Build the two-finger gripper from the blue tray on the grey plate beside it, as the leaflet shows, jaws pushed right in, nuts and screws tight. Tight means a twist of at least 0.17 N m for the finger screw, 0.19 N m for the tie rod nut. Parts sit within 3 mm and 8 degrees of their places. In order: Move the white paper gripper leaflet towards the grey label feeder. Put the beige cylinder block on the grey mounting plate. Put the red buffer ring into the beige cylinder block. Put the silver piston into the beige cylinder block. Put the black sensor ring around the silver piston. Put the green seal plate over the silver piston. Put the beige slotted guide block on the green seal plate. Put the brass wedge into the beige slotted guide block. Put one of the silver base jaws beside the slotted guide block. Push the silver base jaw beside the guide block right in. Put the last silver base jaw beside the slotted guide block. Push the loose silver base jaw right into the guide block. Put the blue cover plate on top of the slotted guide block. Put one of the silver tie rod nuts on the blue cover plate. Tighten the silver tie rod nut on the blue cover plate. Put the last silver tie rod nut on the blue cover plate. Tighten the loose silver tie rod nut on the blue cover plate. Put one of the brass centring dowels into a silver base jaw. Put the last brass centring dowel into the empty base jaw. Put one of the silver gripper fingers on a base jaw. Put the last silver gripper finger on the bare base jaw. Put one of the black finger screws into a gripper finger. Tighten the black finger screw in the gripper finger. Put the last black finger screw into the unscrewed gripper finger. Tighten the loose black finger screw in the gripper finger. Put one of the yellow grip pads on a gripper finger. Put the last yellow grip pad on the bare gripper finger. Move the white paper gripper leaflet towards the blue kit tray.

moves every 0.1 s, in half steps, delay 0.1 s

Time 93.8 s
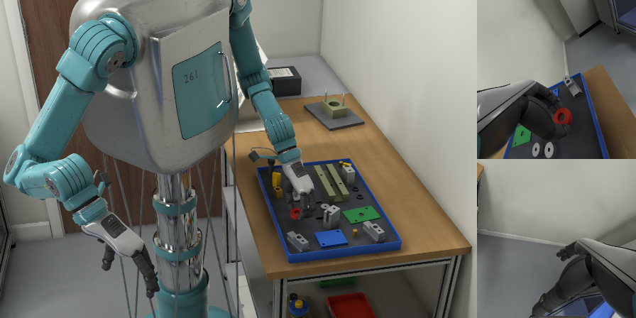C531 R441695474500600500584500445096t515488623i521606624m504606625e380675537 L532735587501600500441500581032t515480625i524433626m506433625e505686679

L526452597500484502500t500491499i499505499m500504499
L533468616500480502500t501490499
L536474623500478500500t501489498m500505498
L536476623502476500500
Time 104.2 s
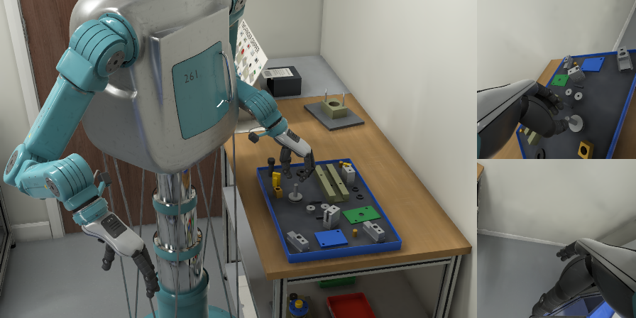C531 R441695474500600500584500445096t515488623i521606624m504606625e380675537 L532732615500600500403500525019t516470624i524436625m507436625e478685689

L500538500i500499500e504500501
L500528500t500501500m500499500
hold
hold
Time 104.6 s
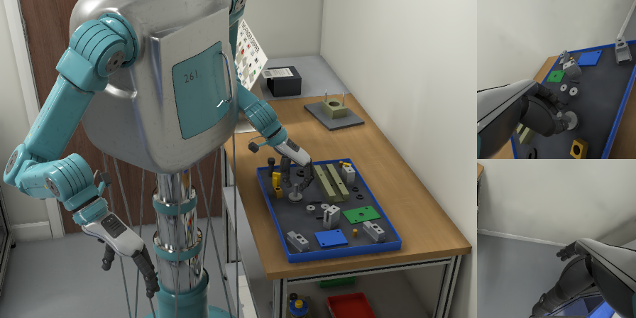C531 R441695474500600500584500445096t515488623i521606624m504606625e380675537 L532739615500600500403500526022t515471625i524435625m507435626e478685689

L500500498
hold
L500500500
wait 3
Lt500494500i500505500m500506500
hold
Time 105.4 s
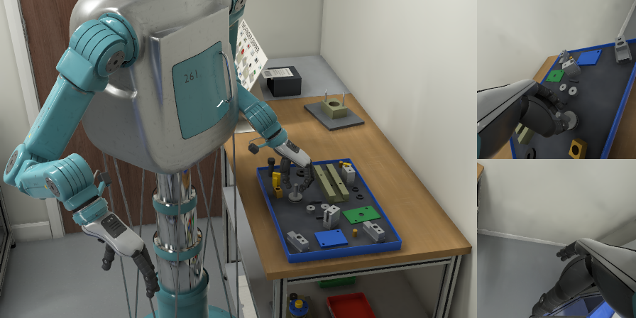C531 R441695474500600500584500445096t515488623i521606624m504606625e380675537 L532739615500600500403500526022t515472625i524435625m507435626e478685689

Lt500494500i500505500m500506500
Lt500495500i500505500m500506500
Lt500495500i500505500m500506500
Lt500497500i500505500m500506500
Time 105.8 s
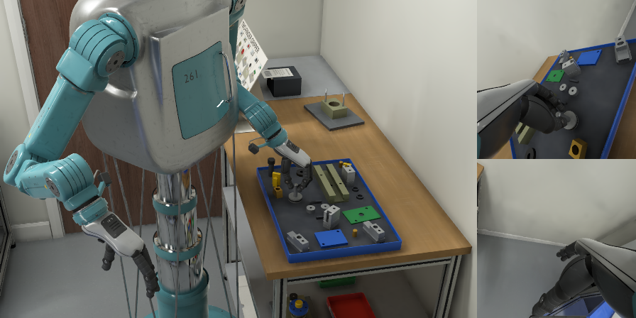C531 R441695474500600500584500445096t515488623i521606624m504606625e380675537 L532739615500600500403500526007t515464625i524442625m507443626e478685689

Lt500500499i500505500m500501499
Lt500496499i500501500m500503499
Lt500491498i499502499m499504498
Lt501489497m499505498
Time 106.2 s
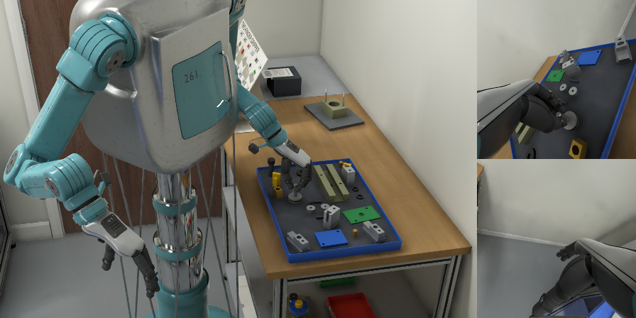C531 R441695474500600500584500445096t515488623i521606624m504606625e380675537 L532739615500600500403500526005t515465625i524445626m507445626e478685689

L501488504i499503499
L502468510500498500500i499504498
L511460534500496500500m500505497
L523466572500492500500
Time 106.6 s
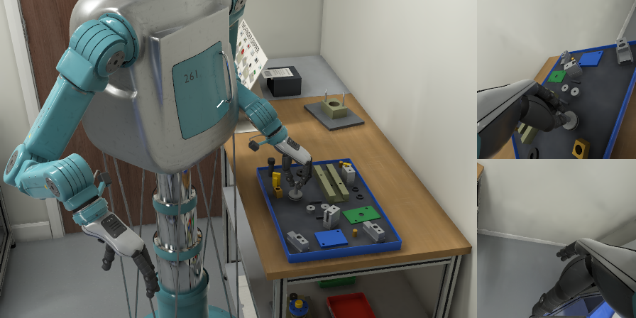C531 R441695474500600500584500445096t515488623i521606624m504606625e380675537 L533735617500600500403500525003t515462625i524444626m506445626e478684691

L535472602500490500500t500491497m500506497
L540474613500488500500t500490497i499505499e513446587
L540476613500486500500t500489496i499506498e512440583
L540478613500484500500e505436576
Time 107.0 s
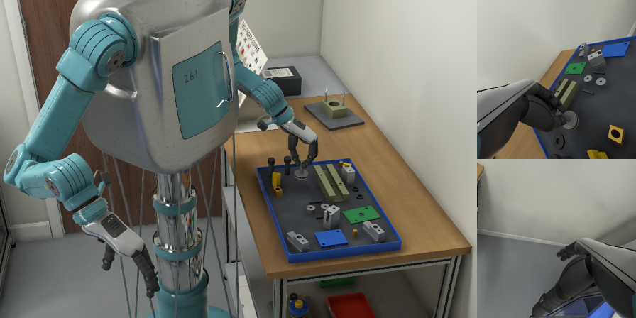C531 R441695474500600500584500445096t515488623i521606624m504606625e380675537 L539730635500600500402500518003t515462625i524444625m507445626e479676705

L539480615502482500500e500434567
L539482615502480500500e495436558
L539486615500478498500e491440547
L539488615500476498500e488444539
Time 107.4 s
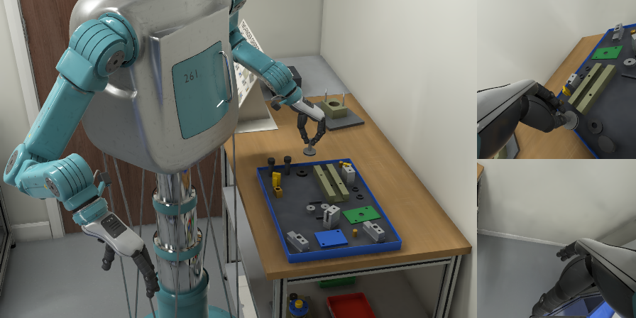C531 R441695474500600500584500445096t515488623i521606624m504606625e380675537 L547725659499600500400499506003t515462624i524445625m507445626e480662719

L539490617502474500500e489452531
L539492617502472500500e490460523
L539494617502470500500e481484507
L541494617502468498500e468516487
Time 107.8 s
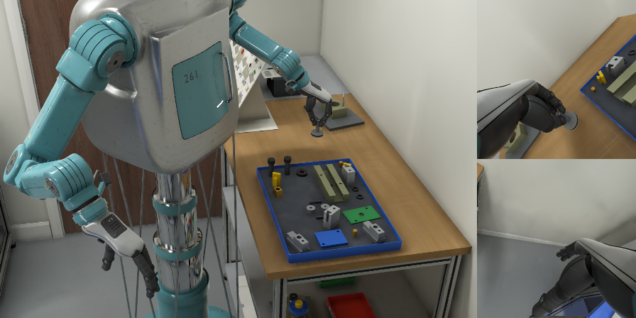C531 R441695474500600500584500445096t515488623i521606624m504606625e380675537 L556723687500600499401500485003t515462624i524445625m507445626e476651727

L539498617500468498500e478522485
L537502615500466500500e501510494
L539504615502464500500e518504499
L539506615502462500500e528506500
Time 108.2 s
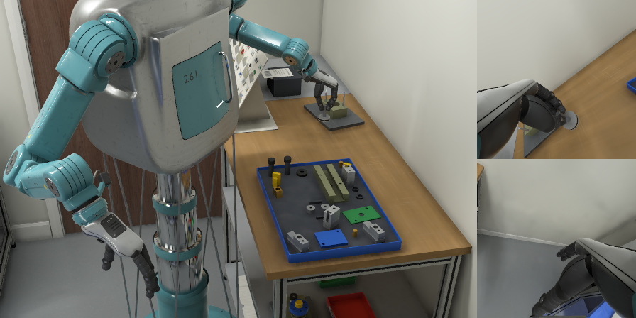C531 R441695474500600500584500445096t515488623i521606624m504606625e380675537 L564723712500600499408499461003t515462624i524445625m507445626e476654725

L539508615502460498500e536508499
L539510615502458498500
L538510613502458500500
L537512607502460500500
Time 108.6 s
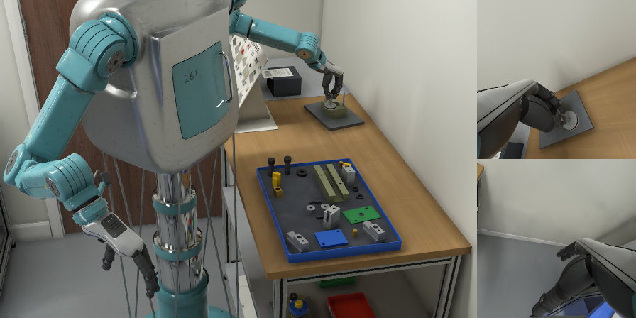C531 R441695474500600500584500445096t515488623i521606624m504606625e380675537 L572724733500600500421500439003t515462624i524445625m507445626e482655725

L530514585502468500500
L519522551502480498500
L507522523502490498500
L503512507
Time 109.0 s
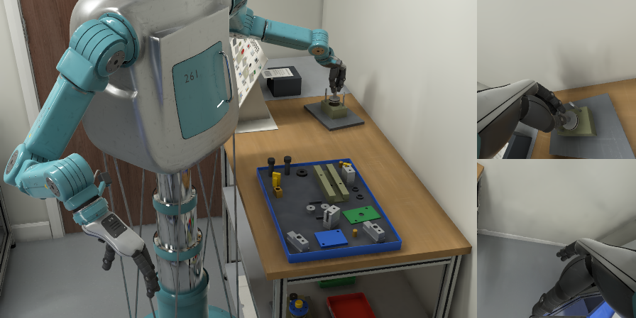C531 R441695474500600500584500445096t515488623i521606624m504606625e380675537 L578729752500600499438500422003t515462624i524445625m507445626e493658722

hold
hold
hold
hold
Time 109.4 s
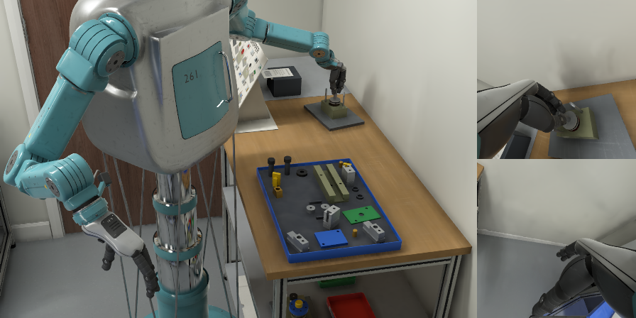C531 R441695474500600500584500445096t515488623i521606624m504606625e380675537 L578730752500600500438500421003t515462624i524445625m507445626e493658722

L498506500
L498510502502500498500
L498510502
L498508500
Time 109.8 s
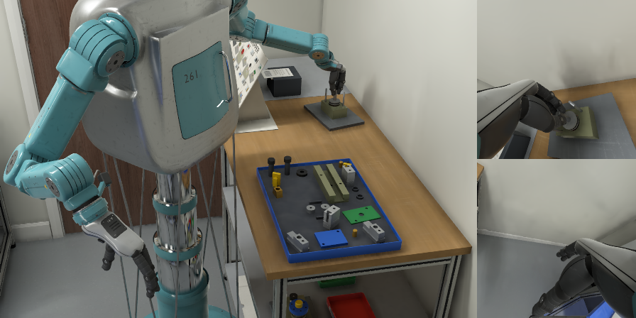C531 R441695474500600500584500445096t515488623i521606624m504606625e380675537 L578731753501600501438502421003t515462624i524445625m507445626e493659722

L500506500
L500504500
L500502500
hold
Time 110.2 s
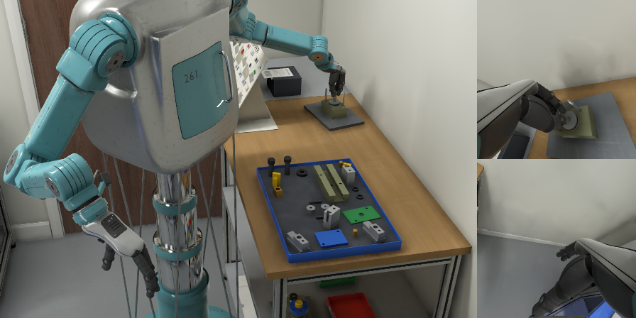C531 R441695474500600500584500445096t515488623i521606624m504606625e380675537 L577732752501600501438502422003t515462624i524445625m507445626e493660721

hold
L500512500
L500524500e509504495
L500524500
L500514500
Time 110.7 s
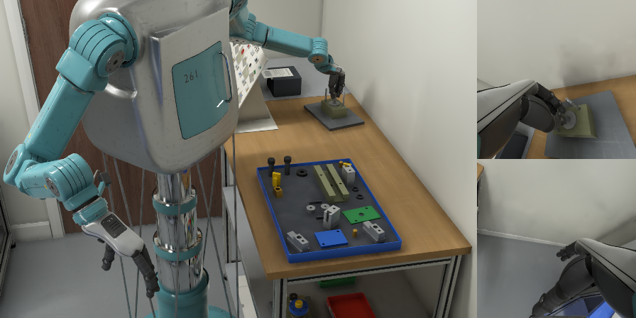C531 R441695474500600500584500445096t515488623i521606624m504606625e380675537 L577735753501600501438501421003t515462624i524445625m507445626e494660721

L500508500
hold
hold
hold
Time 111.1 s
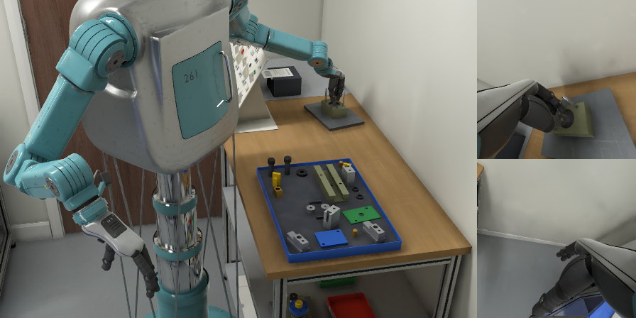C531 R441695474500600500584500445096t515488623i521606624m504606625e380675537 L577737753501600501438502421003t515462624i524445625m507445626e495661720

Lt500495499i499503499m500503499
Lt500501500i500501500m500501500
Li500499500m500499500
Lt500501500i500498500m500498500
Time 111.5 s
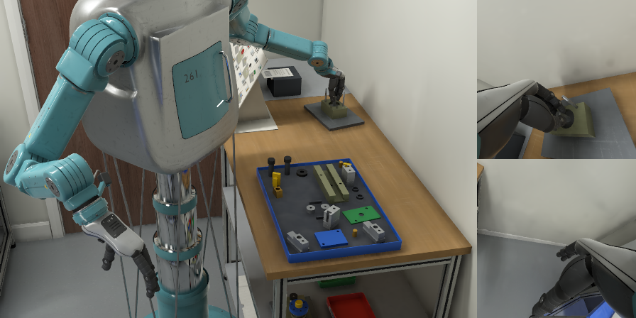C531 R441695474500600500584500445096t515488623i521606624m504606625e380675537 L577737753501600501438502421004t515464625i524444625m507444626e495661720

Lt500501500i500497500m500497500
Lt500502500i500497500m500497500
Lt500506500i500494500m500493500
Lt500505500m500494499
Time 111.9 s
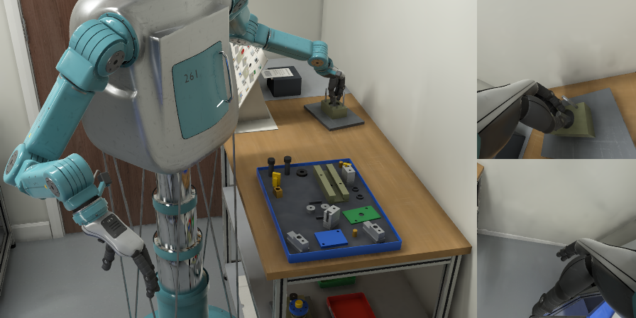C531 R441695474500600500584500445096t515488623i521606624m504606625e380675537 L578737753501600501438502421010t515466625i525441625m507441626e495661720

Lm500496499
Li499499500
hold
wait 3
L500492500
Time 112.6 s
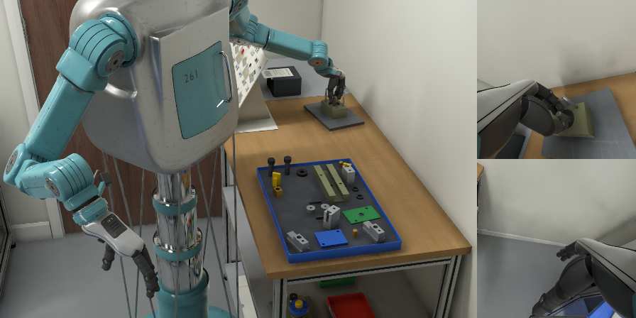C531 R441695474500600500584500445096t515488623i521606624m504606625e380675537 L578737753501600501438502421019t515470625i524436625m507436625e495661720

L500476500
L500458500
L498444500
L498446500
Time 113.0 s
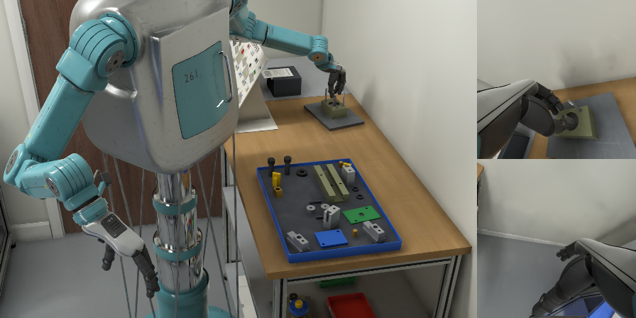C531 R441695474500600500584500445096t515488623i521606624m504606625e380675537 L577729752501600501438502421019t515470625i524436625m507436625e492658723

L500458500
L502474500
L502488500
hold
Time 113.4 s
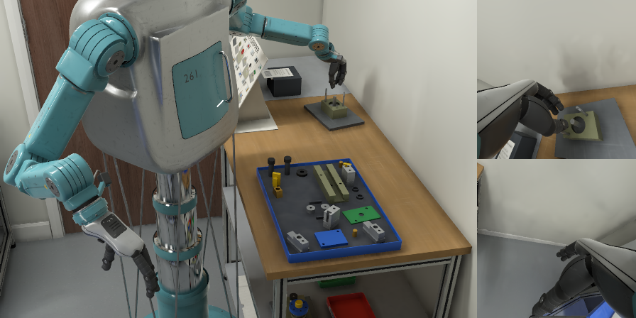C531 R441695474500600500584500445096t515488623i521606624m504606625e380675537 L578723752501600501438502422019t515470625i524436625m507436625e491656724

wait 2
Lt500504501i500494502m499504498
Lt500517502i498480503m498515486
Lt500531501i496468501m499522467
Lt500535498i493467497m501516460
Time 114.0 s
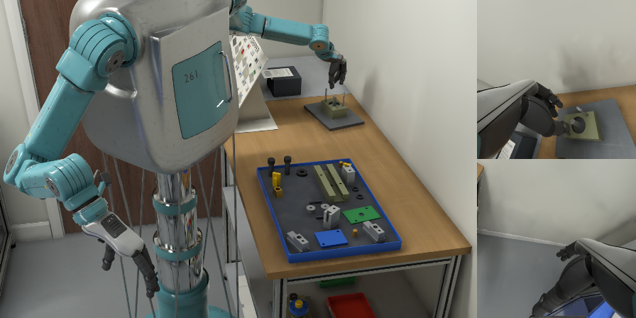C531 R441695474500600500584500445096t515488623i521606624m504606625e380675537 L578722752501600501438502422031t515481626i523422628m505447615e491655724

Lt500526496i494479495m501503469
Li496490497m501499483
hold
Lm500500497
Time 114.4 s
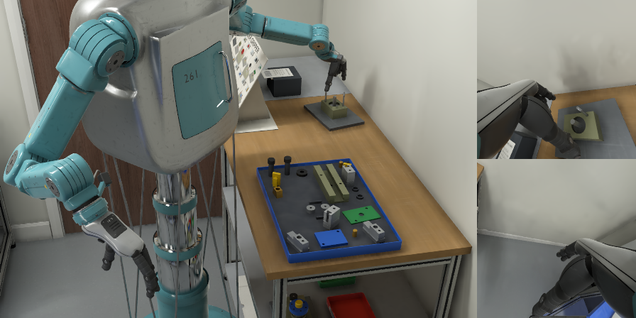C531 R441695474500600500584500445096t515488623i521606624m504606625e380675537 L578722752501600501438502421071t515512623i516395624m506457576e491655724

L498498498t500498501i499503501
L494490485t500492501i499509501m500500499
L487482468t501489501i500514501
L476488434t500487501i500513497e470504499
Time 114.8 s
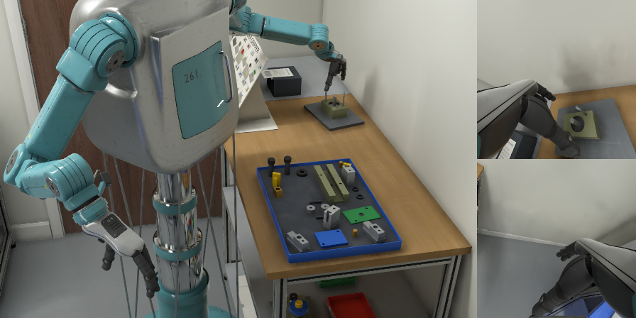C531 R441695474500600500584500445096t515488623i521606624m504606625e380675537 L577721750501600501438502422064t515508624i515402625m506456575e490655724

L466500406i500512490e463514492
L460508389498502502500t500495499i501513483e462524484
L457510384t500499497i501509486e466526481
L457512382500504502500t500495493i500502493e473528478
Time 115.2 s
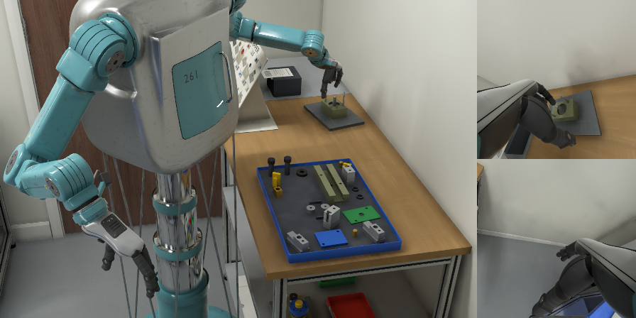C531 R441695474500600500584500445096t515488623i521606624m504606625e380675537 L569721730501600501438501422042t515496625i516421612m506457574e483658723

L457514382t501490485i500501498e478530474
L457514382498504502500t501489484e484532471
L457514382t500494494e489536468
L459514383498504502500t499500503i500504499m500500498e493538463
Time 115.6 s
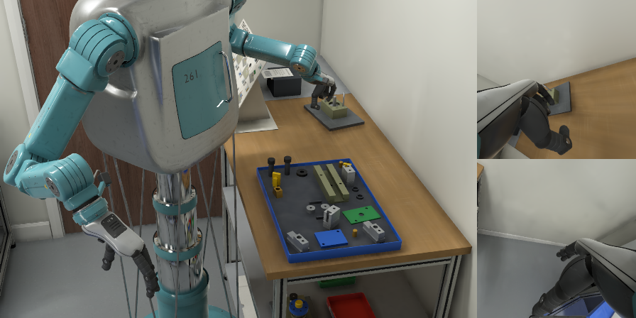C531 R441695474500600500584500445096t515488623i521606624m504606625e380675537 L559724702501600500436501423029t516484609i516423607m506457574e477667716

L459514383500504500500t500499497i500499500m499500500e496540457
L457516384500504500500t499500498i500501500m499500500e497542453
L457516384498504502500t500501497i500498501m500500501e500544447
L457518384498506502500t499502500i500500501e501542441
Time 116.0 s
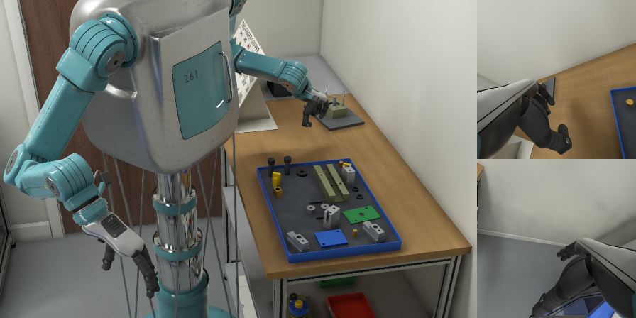C531 R441696474500600500584500445096t515488623i521606624m504606625e380675537 L550727678501600500434501425029t515484609i516424607m506457574e476675706

L459518385500506502500t500499500i500502500m501500499e500540435
L460522387500506502500t500500499i500500499m501500500e500538431
L463528395t501498498i500499500e498534433
L473544427498504500500t501499498m500500501
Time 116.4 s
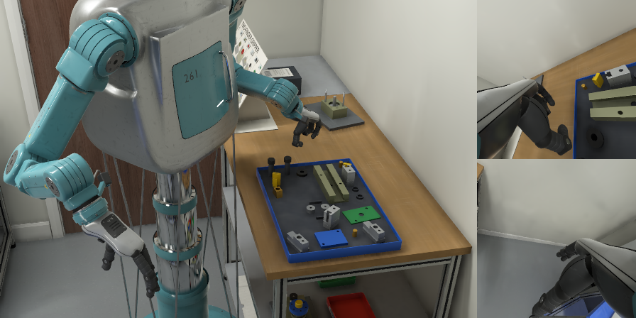C531 R441695474500600500584500445096t515488623i521606624m504606625e380675537 L542732654500600501431500428029t516484608i516424607m507457574e476684691

L486556461
L494558487
L498546498
L500526500
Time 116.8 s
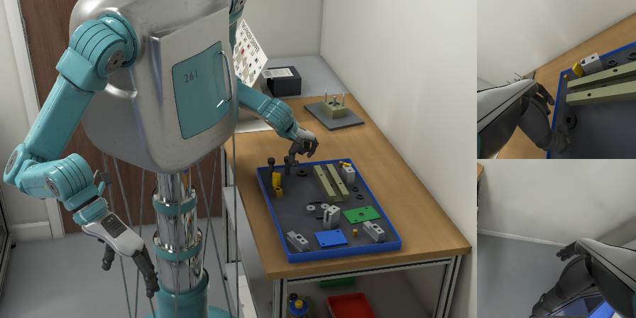C531 R441695474500600500584500445096t515488623i521606624m504606625e380675537 L540742649500600500430500429028t516483607i516424608m507457575e475685687

L500510500
L500502500
hold
hold
L500518500
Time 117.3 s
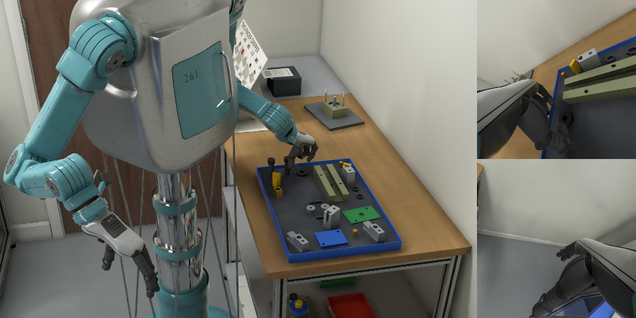C531 R441695474500600500584500445096t515488623i521606624m504606625e380675537 L540744649500600500430500429028t516483607i516424608m507457575e475685687

L500536500
L498542500
L498534500e509502497
L500520500e508502501
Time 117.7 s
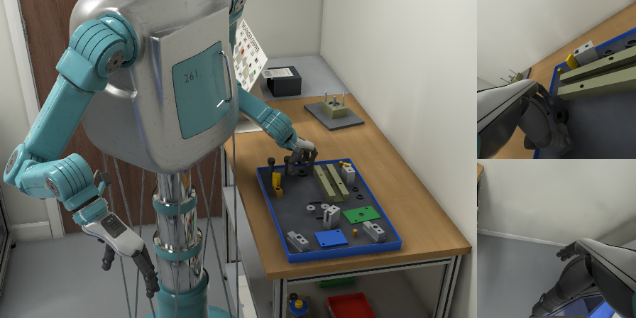C531 R441695474500600500584500445096t515488623i521606624m504606625e380675537 L540751649500600500430500429028t516483607i516424608m507457575e476686685

hold
L500504502
Li500499500
hold
Lt500500499
hold
Lt500494499i500505500
hold
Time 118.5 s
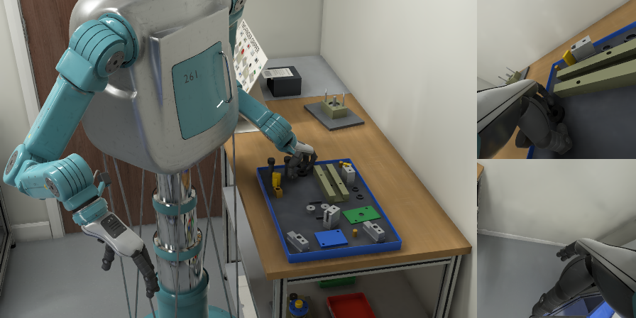C531 R441695474500600500584500445096t515488623i521606624m504606625e380675537 L540752649501600499430500429028t516483606i516423607m507457575e476686686

Lt501496500
Li501504501
Lt501499501i501504501
Lt500500501i500504501
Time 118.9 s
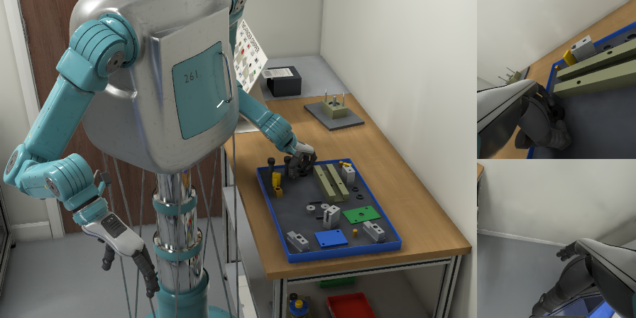C531 R441695474500600500584500445096t515488623i521606624m504606625e380675537 L540752649501600500430500429020t517478606i517429607m507457575e476686686

Lt499504500i500505500
Lt500500499i500501500
Lt500497499i500501499m500500498
Lt501495499m500500497
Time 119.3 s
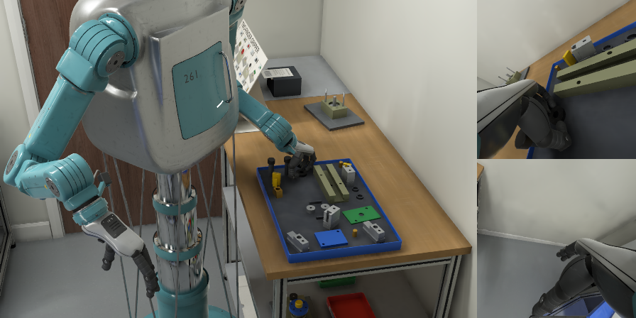C531 R441695474500600500584500445096t515488623i521606624m504606625e380675537 L540752649501600500430500429020t516479606i517433607m507457575e476686686

L500500500t500496500i500502500m500500497
L500496502i500503500m500500497
L500480502m500500497
L500460500t501497499i501504499m500500497
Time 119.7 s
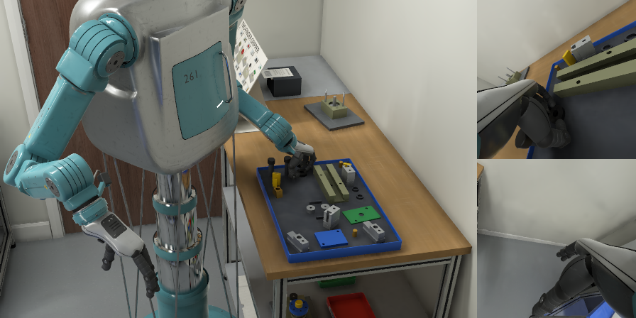C531 R441695474500600500584500445096t515488623i521606624m504606625e380675537 L540752649500600500430500429017t517476607i517432608m507456570e476686686

L500440502
L499422506m500500497
L498422526
L497436558502498502500e492474553
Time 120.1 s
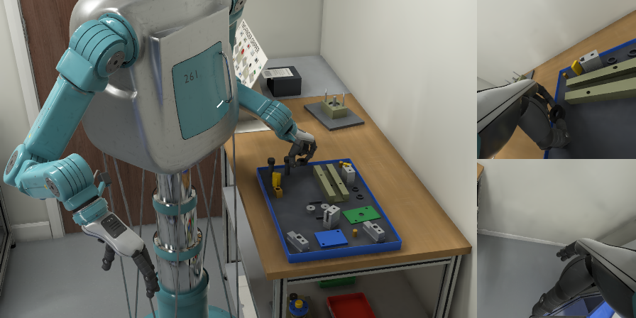C531 R441695474500600500584500445096t515488623i521606624m504606625e380675537 L540738650501600499430500429017t517476607i518432608m507456567e474684690

L496456590t499497499m500499498e487460575
L497478611500496500500e475446583
L500494619e471438583
L506498622500496500500e475432575
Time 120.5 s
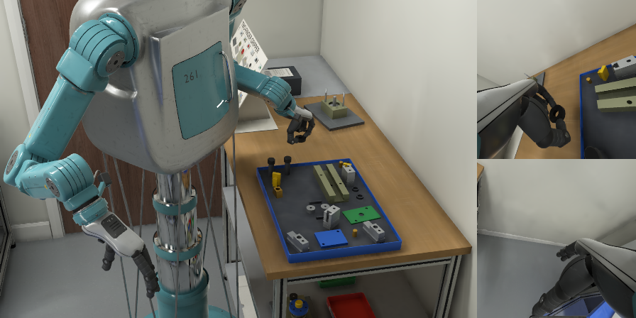C531 R441695474500600500584500445096t515488623i521606624m504606625e380675537 L539730666500600500431499428017t517476607i518432608m507455565e471677702

L512498621e480434566
L520498620502496498500e487438557
L529500620502496498500e497446546
L535500618500496500500e506450539
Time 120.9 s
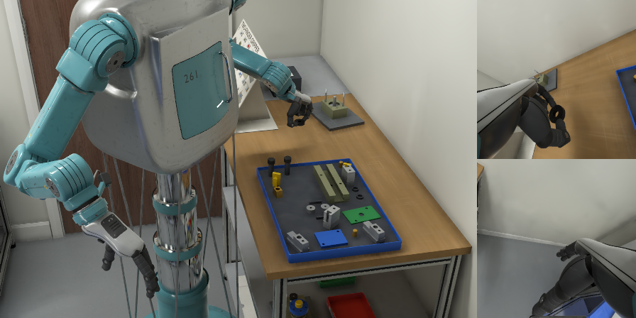C531 R441695474500600500584500445096t515488623i521606624m504606625e380675537 L542730695500600500433500426017t516476607i518432608m507455565e467660719

L541500615500496500500e515460533
L550502613500496498500e519478519
L557502608e525496508
L563502605502496498500
